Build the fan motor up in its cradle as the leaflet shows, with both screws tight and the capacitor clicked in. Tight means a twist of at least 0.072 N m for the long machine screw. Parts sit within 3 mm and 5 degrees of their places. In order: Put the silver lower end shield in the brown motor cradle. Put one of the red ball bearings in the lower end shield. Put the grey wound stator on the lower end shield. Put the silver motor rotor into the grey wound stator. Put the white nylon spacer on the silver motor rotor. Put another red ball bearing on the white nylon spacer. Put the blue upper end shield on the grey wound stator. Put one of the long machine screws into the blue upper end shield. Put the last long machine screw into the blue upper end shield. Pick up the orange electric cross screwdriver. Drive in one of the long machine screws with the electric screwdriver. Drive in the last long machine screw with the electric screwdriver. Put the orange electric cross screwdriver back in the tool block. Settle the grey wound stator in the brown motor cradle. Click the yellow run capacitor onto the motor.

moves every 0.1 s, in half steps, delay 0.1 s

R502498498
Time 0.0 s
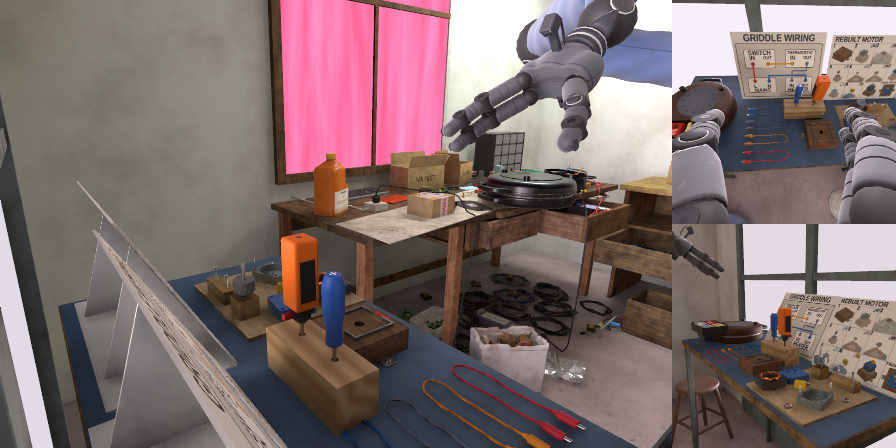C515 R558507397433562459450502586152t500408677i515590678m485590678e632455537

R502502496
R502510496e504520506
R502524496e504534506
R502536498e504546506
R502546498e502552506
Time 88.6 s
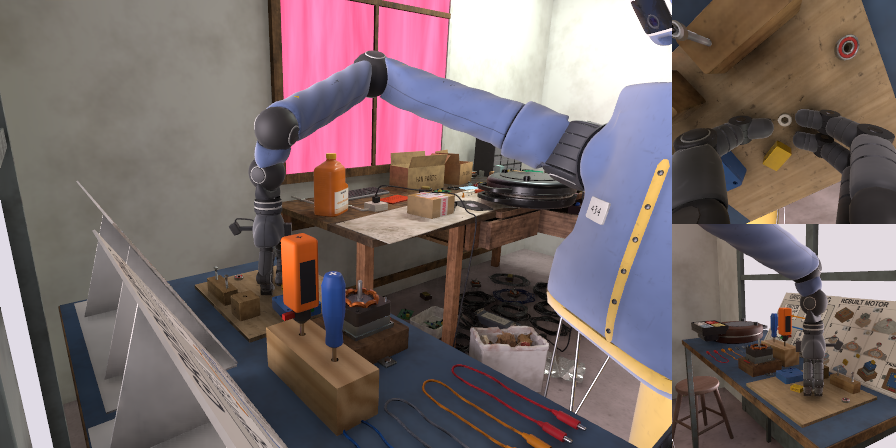C515 R463596472500600500504500600024t500476658i515522660m485522660e526473553

hold
Rt500505500i500495500m500496500
hold
Ri500495500m500496500
Rt500503500i500495500m500496500
Rt500503500i500495500m500496500
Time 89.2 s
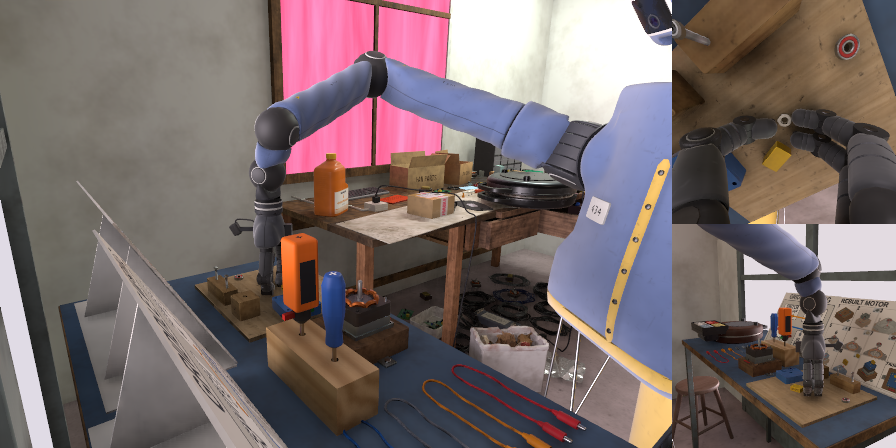C515 R463596472499600500504500600015t500481658i515518660m485519660e526473553

Ri500495500m500496500
Rt500503500i500495500m500496500
Rt500499500i500500501m500496500
Rm500496500
Ri500501500m500496501
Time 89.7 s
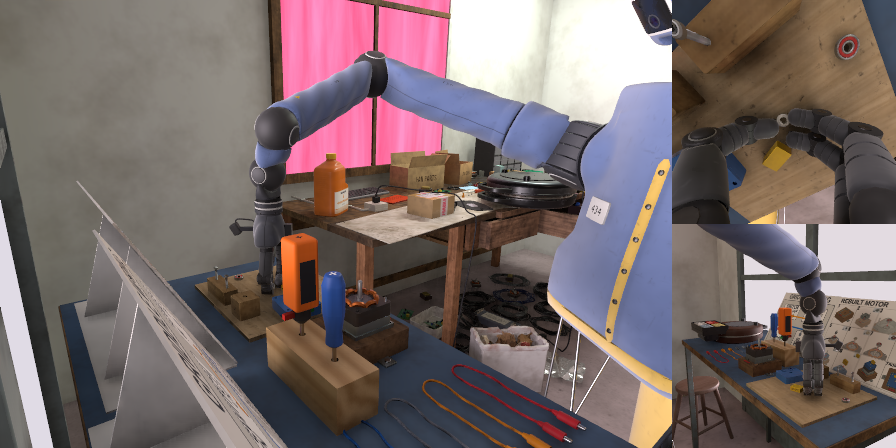C515 R463596472499600500504500600009t500482658i515514660m485513660e526473553

Rm500496501
Rm500495500
Rt500502499i500498499m500499499
Rt500503499i500497499m500499499
Rt500503499
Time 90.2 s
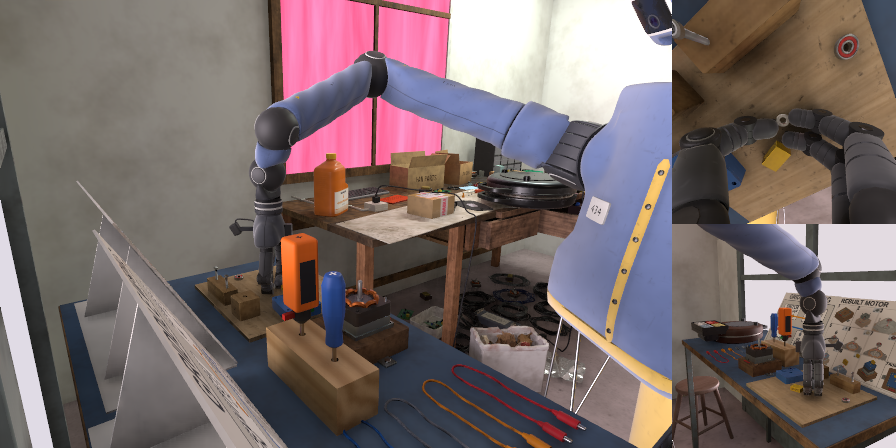C515 R463596472500600500504500600007t500482658i515514660m485509659e526473553

hold
hold
R504490498i500497499
R504478498
R502458498
R502440498e512470499
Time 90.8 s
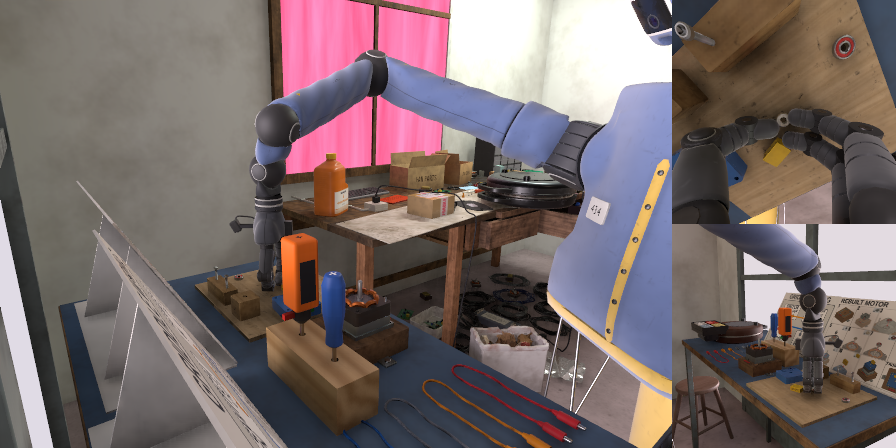C515 R463593472500600500504500600006t500483658i515514660m485509659e526472553

R502418498e518458497
R504402496e520456497
R506396492e522454493
R513402485e521450487
R532426463e521436471
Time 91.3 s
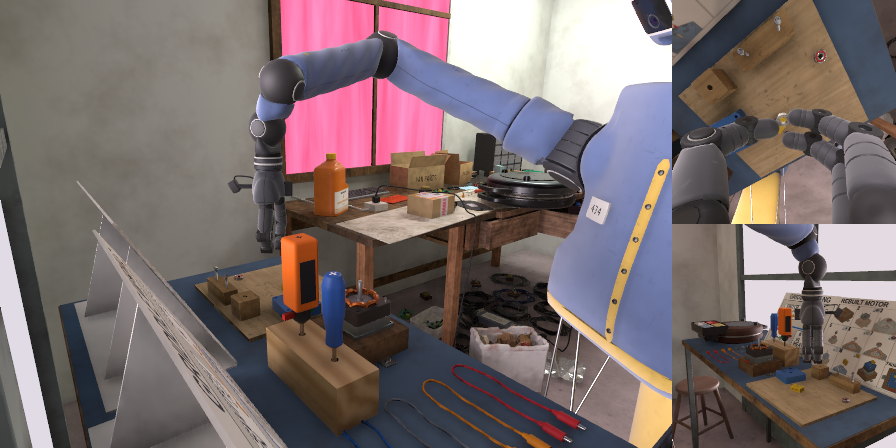C515 R464570471499600500504500600006t500483658i515514660m485509659e532461553

R553450442e514444465
R565472427500502498500e503470470
R570486423
R570492425
R570494423500502500500
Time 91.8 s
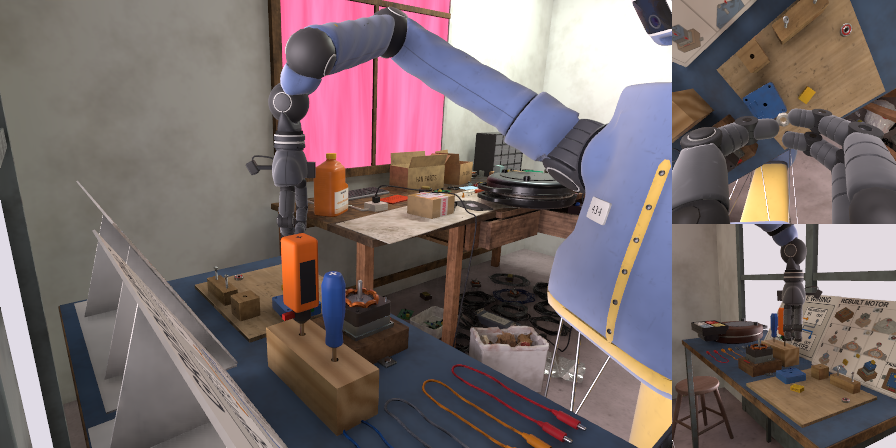C515 R479560454499600500505500600006t500483658i515514660m485509659e535448545

R570496421
R570498421e484492459
R570500421498502498500e484492457
R572502423e482496455
R570504425e482500453
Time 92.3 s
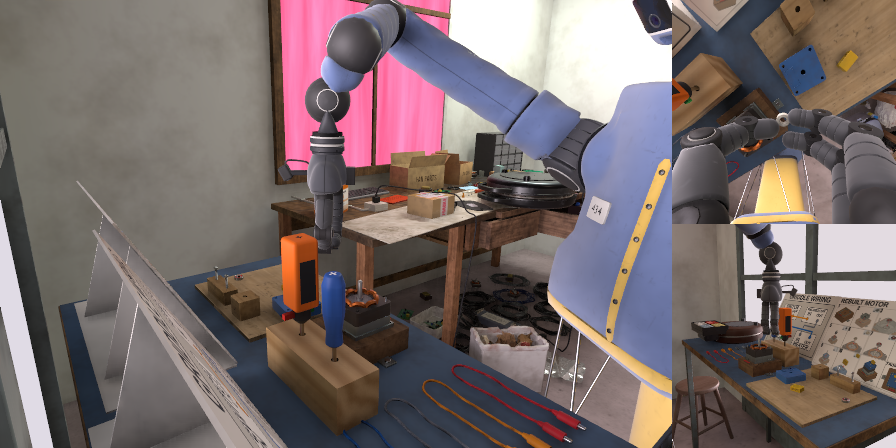C515 R497560433499600501507500600006t500483658i515514660m485509659e532445533

R565506427498502498500e480502451
R557510437e482504455
R544512452
R527516473
R511518488
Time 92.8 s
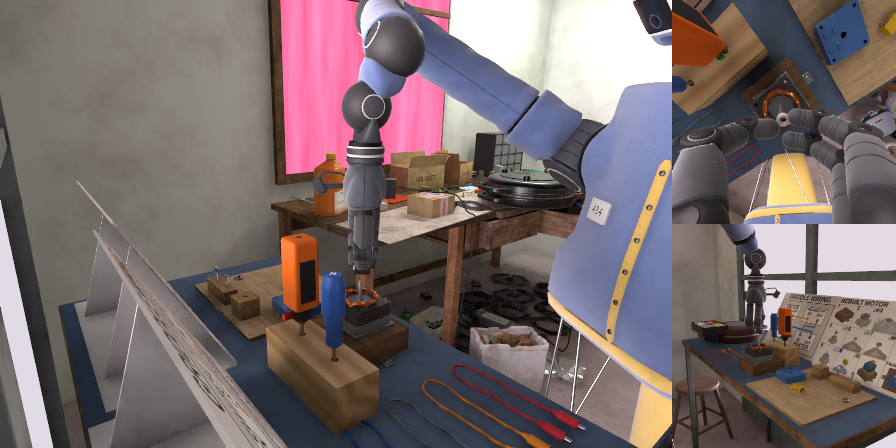C515 R512563417500600500508500600006t500483658i515514660m485509659e527444520

R502512496
hold
hold
hold
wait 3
R502504500
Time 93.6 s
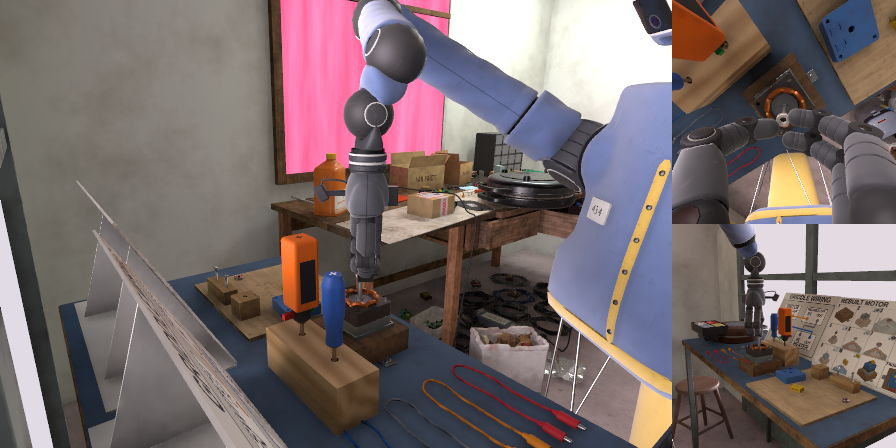C515 R512565416500600500508500600006t500483658i515514660m485509659e526446519

R502508500
R500510500
R502510500
R502510498
R502512498
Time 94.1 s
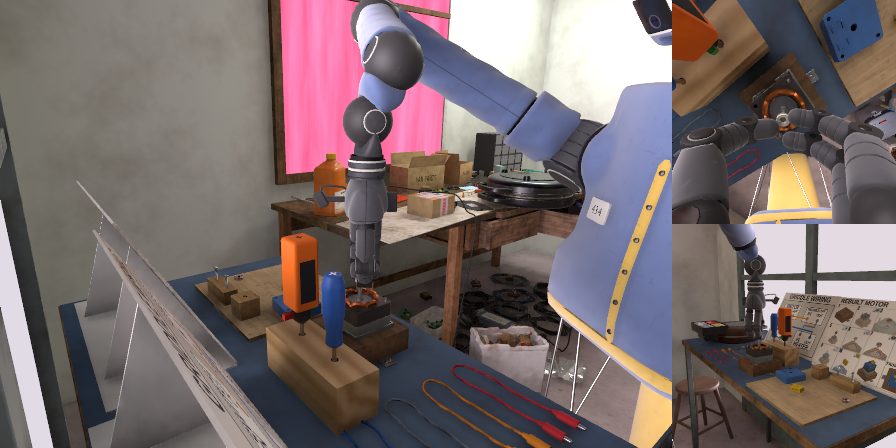C515 R512568417500600500508500600006t500483658i515514660m485509659e525447519

R502516498
R502522498
R502522498
R502520500
R502510500
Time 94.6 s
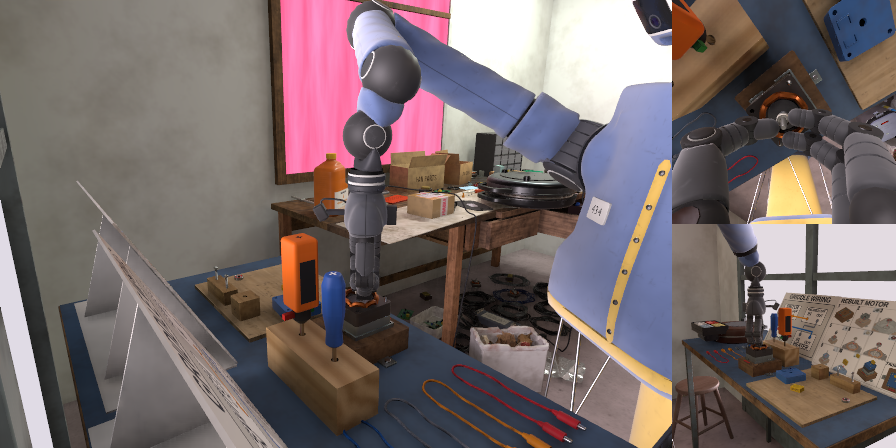C515 R512574417500600500508500600006t500483658i515514660m485509659e522451518

hold
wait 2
Rt500501500i500499500
Rt500499500i500501500m500501500
Rt500498500i500502500m500503500
Rt500496500i500504500m500504500
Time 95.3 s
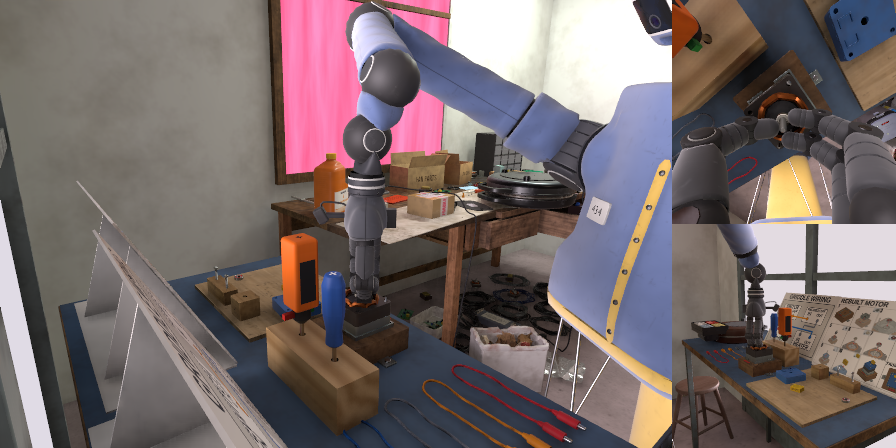C515 R512575417500600500508500600006t500483658i515514660m485508658e522451518

Rt500495500i500506500m500505500
Rt500488500i500512500m500514501
Rt500488501i500513500m500516501
Rt500489502i500512501m500513502
Rt500493502i500508501m500506501
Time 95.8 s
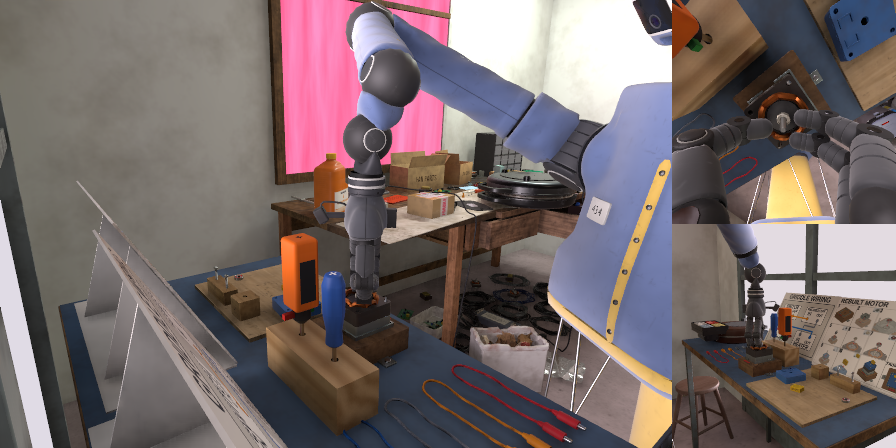C515 R512574417500600500508500600026t500473657i515523659m485521658e522451518

Rt500491501i500502501m500501501
Rt500503501i500498501
Rt500500502i500497500m500497500
Rt500507499i500493498m500493498
R502502498t500513495i500487496m500489496
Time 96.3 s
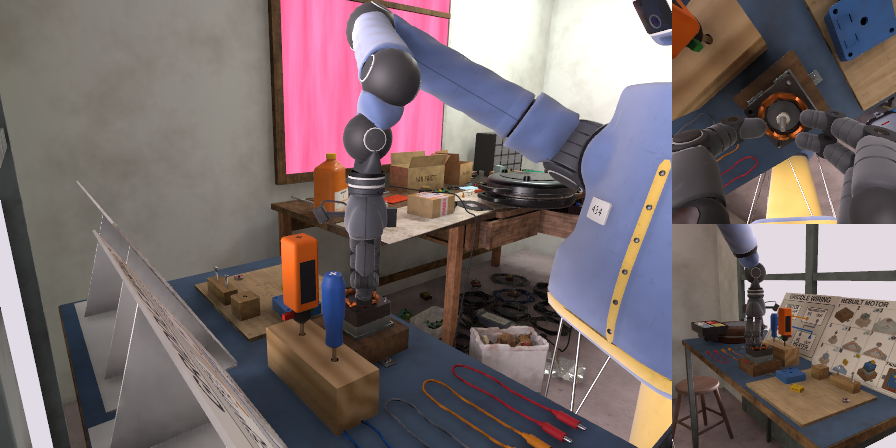C515 R512574417500600500508500600036t500468658i515528659m485525659e522451518

Rt500512495
R502496498t500507497i500494499m500496499
R502476498t500495504i500508504m500509504
R504458498e516476505
R504456498
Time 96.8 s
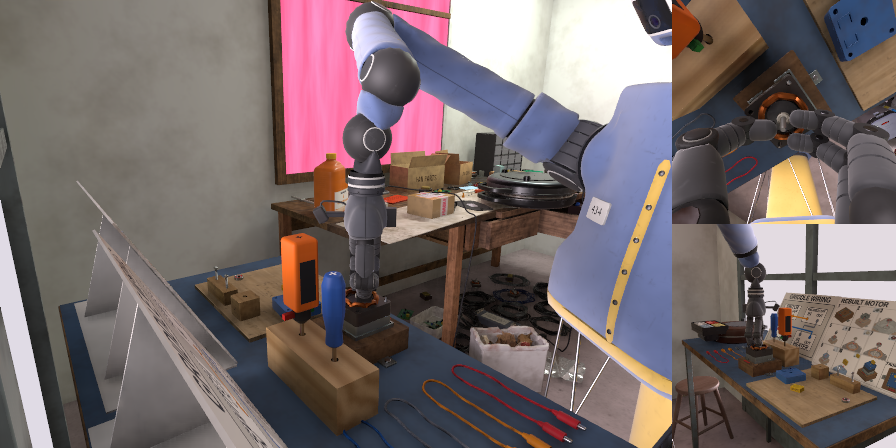C515 R512573417500600500508500600015t500479655i515517657m485517657e522451519

R502466498
R500480498
hold
hold
hold
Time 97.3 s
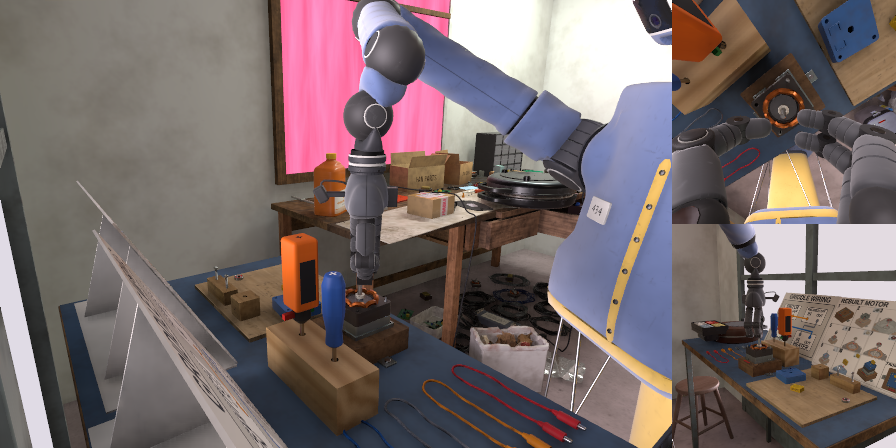C515 R512566417500600500508500600028t500474658i515525660m485525660e525446520

hold
R496482504500500504500
R485466515500500508500
R464466540497500516500
R443478563495500526500e535494576
R430484577495500530500e536502588
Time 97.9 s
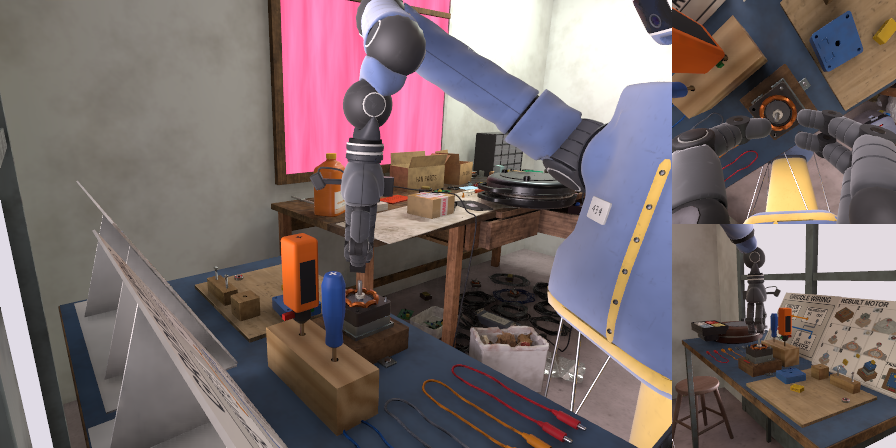C515 R507561421493600499508502600028t500474658i515525660m485525660e529444525

R424486581495500530500e534512590
R424488579495500526500e530522587
R426490577497500522500e528526583
R424490577499500516500e527528575
R422494578500500510500e523534569
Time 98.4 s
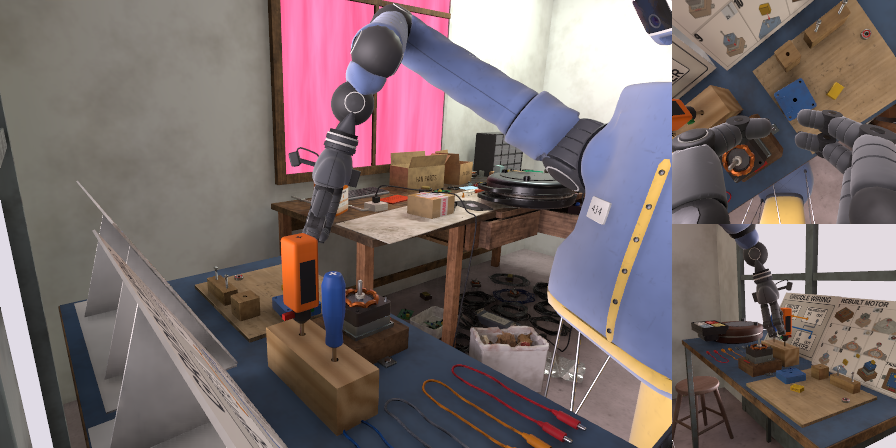C515 R487558443471595494506509599028t500474658i515525660m485525660e538447548

R420496578e517534559
R420500580502502496500e510530545
R420504578505502486500e499526522
R418508576507500480500e486520499
R416508576507500474500e473514477
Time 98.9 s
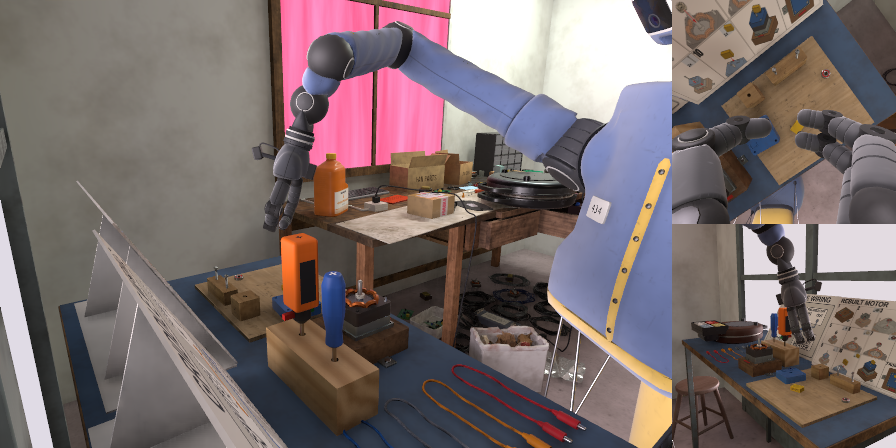C515 R465558465472596494507508599028t500474658i515525660m485525660e542454561

R420510576507500470500e462510458
R431524567507500472500
R443540553507502478500
R466554532507502488500
R485560513504500496500
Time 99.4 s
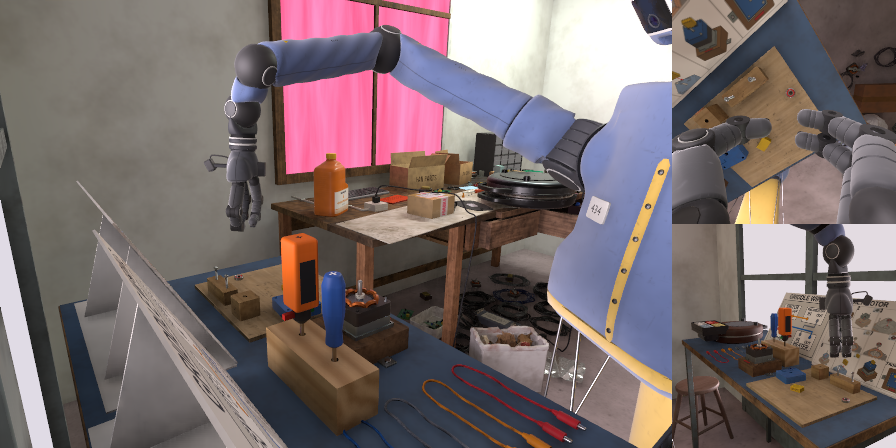C515 R446565485498600498508502600028t500474658i515525660m485525660e533458552

R500560504
R502558498
R502558498
R502554498
R502544498500500500500e488524497
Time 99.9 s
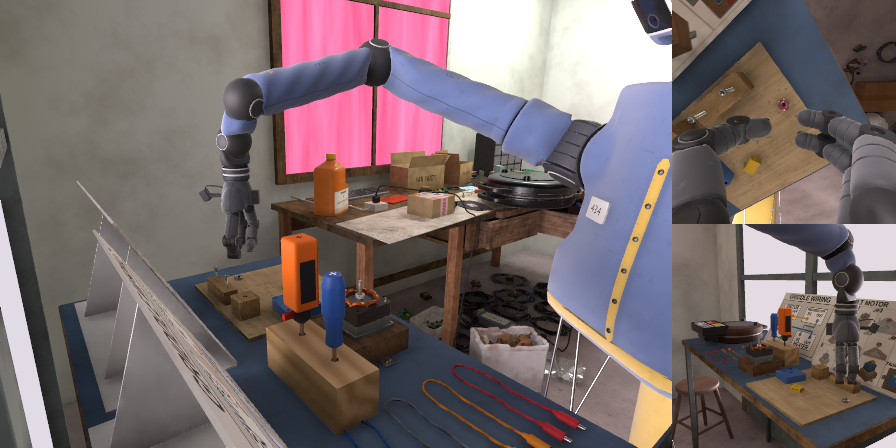C515 R443582487500600500508500600028t500474658i515525660m485525660e528467551

R502526498
R502510498
hold
hold
hold
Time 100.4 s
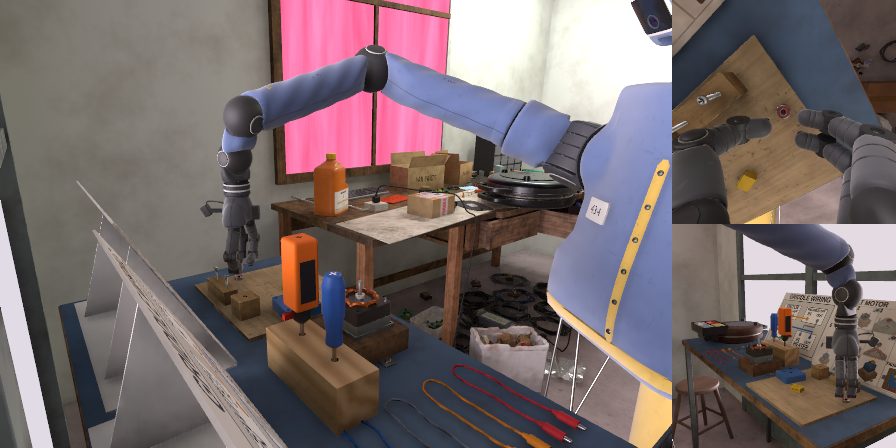C515 R443589487500600500508500600028t500474658i515525660m485525660e526470550

hold
R502508496
R502520496
R500524496
R500520498
R502516498
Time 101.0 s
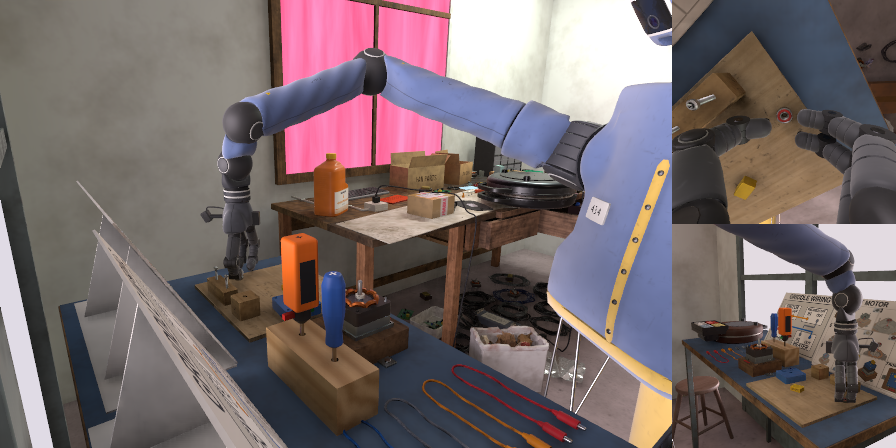C515 R443593486500600500508500600028t500474658i515525660m485525660e525472550

R504512498
hold
R502500498
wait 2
Rt500506500i500495500m500495500
hold
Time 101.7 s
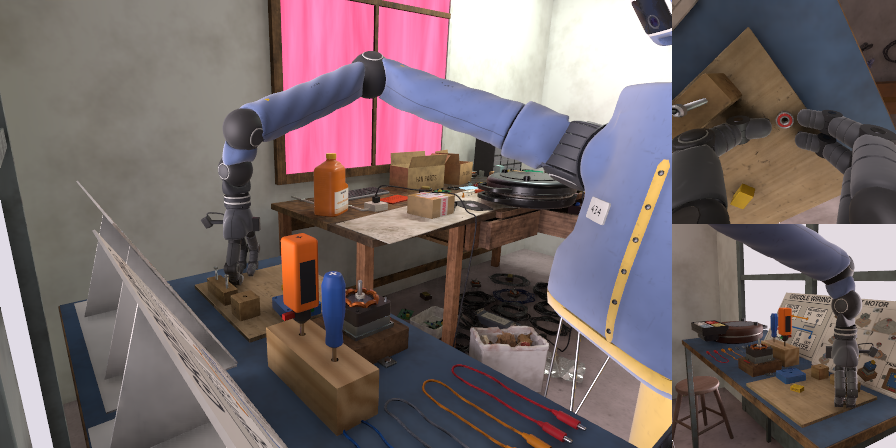C515 R443596486500600500508500600028t500474658i515525660m485525660e524474550

hold
Rt500503500i500495500m500495500
Ri500495500
Rt500502500i500495500m500496500
Rt500503500i500495500m500496500
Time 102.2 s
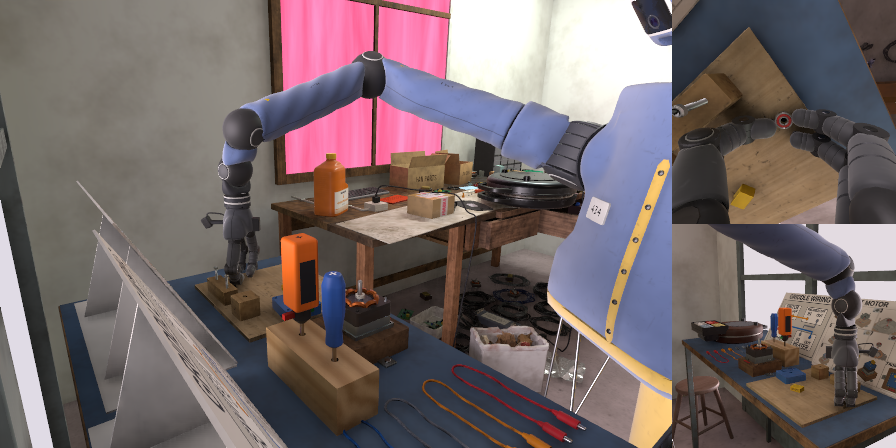C515 R443596486500600500508500600016t500480658i515518660m485518660e524474550

Rt500499500i500501500m500496500
Rm500496500
Rm500496500
Rm500496500
Rm500496501
Rm500496501
Rm500495501
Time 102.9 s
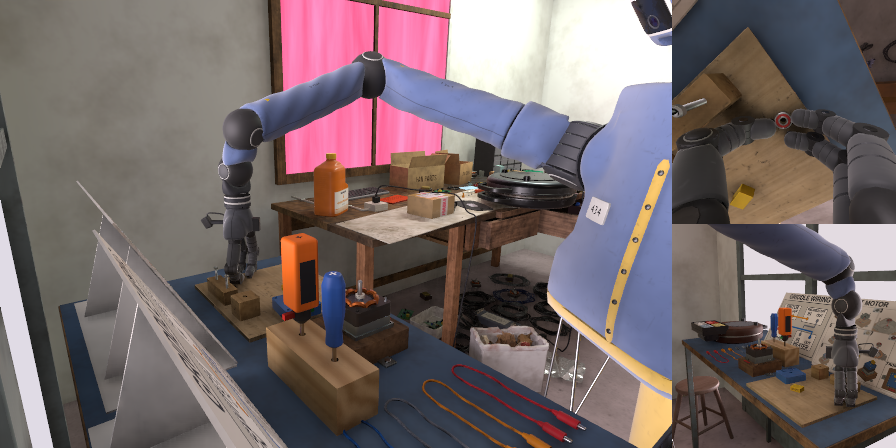C515 R443596487500600500508500600013t500479658i515518660m485511660e524474550

Rt500502500i500499500m500499500
Rt500504499i500498499m500499499
Rm500499499
hold
Ri500497500
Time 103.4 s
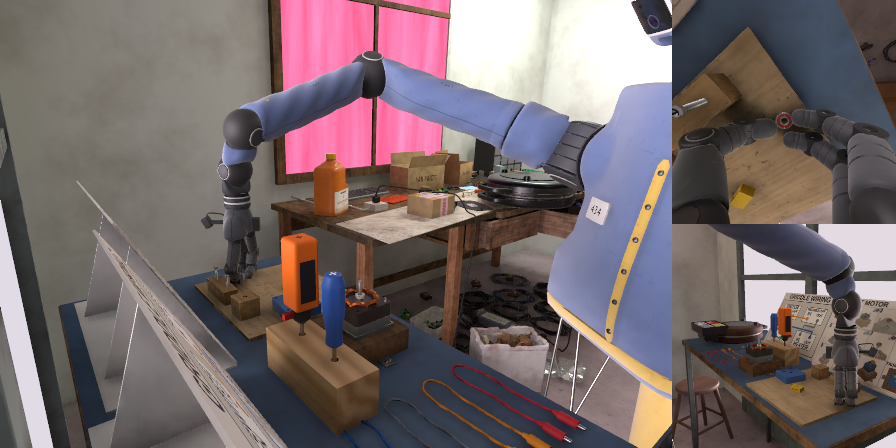C515 R443596486500600500508500600010t500481658i515518660m485509659e524474550

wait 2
R502490498
R502478498
R502458498
R502436498
R502414498
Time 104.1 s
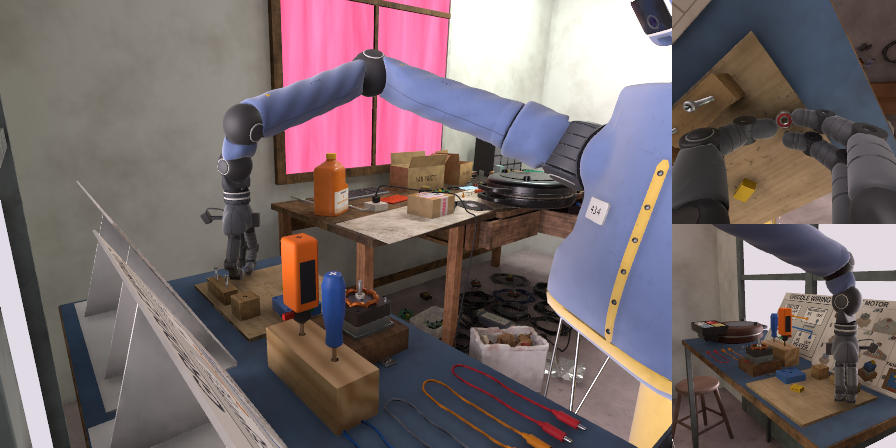C515 R443592486500600500508500600010t500481658i515518661m485509659e525472551

R504402498e517452489
R508396492t500503499i500496498m500499500
R517402483
R538428462
R557454441e511470486
